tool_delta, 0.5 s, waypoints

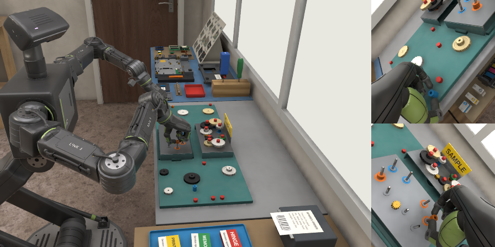R -17 657 1013, 0 100 -1, 90 1 43, 2, tips 17 34 106, 19 57 108, 6 45 64, -10 43 57, -22 41 52. L -115 701 1345, -1 100 -1, -97 0 24, 11, tips 17 -28 106, 17 -66 108, 6 -43 74, -10 -40 66, -21 -39 60. Base. Camera 715, 1 49 87, 100 -2 0

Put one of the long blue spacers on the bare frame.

R500500500499500501498t501504499i500497499m500499501r500499502l500499501 L500500500501500500493t500495500i501505500m500500500r500500500l500500500 B500500500
